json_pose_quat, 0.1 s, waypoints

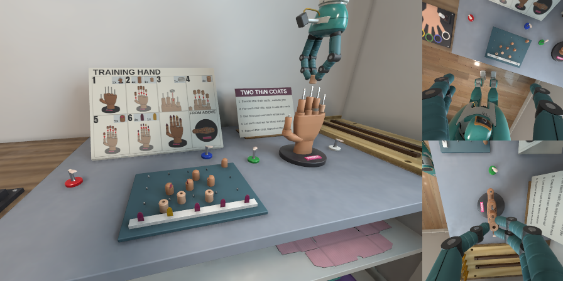R 507 -526 251, 5 0 -100, 97 -23 5, 7, tips 0 -13 145, 12 12 147, -12 10 147. L 435 -66 406, 0 0 -100, 0 -100 0, 126, tips 0 75 145, 12 -74 147, -12 -74 147. Base. Head -28 22. Camera 189 -43 265, 82 -44 -38, -47 -88 0
{"right": {"position": [0.507, -0.526, 0.251], "rotation": [0.015, 0.784, 0.621, 0.018], "gripper": 0.007, "thumb": [0.000, -0.013, 0.145], "index": [0.012, 0.012, 0.147], "middle": [-0.012, 0.010, 0.147]}, "left": {"position": [0.435, -0.066, 0.406], "rotation": [0.000, -1.000, 0.000, -0.001], "gripper": 0.126, "thumb": [0.000, 0.075, 0.145], "index": [0.012, -0.074, 0.147], "middle": [-0.012, -0.074, 0.147]}, "base": [0.000, 0.000, 0.000], "head": [-0.489, 0.384]}

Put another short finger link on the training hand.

{"right": {"position": [0.507, -0.527, 0.236], "rotation": [0.009, 0.784, 0.621, 0.020], "gripper": 0.000, "thumb": [0.000, -0.006, 0.143], "index": [0.012, 0.006, 0.144], "middle": [-0.012, 0.004, 0.144]}, "head": [-0.503, 0.372]}
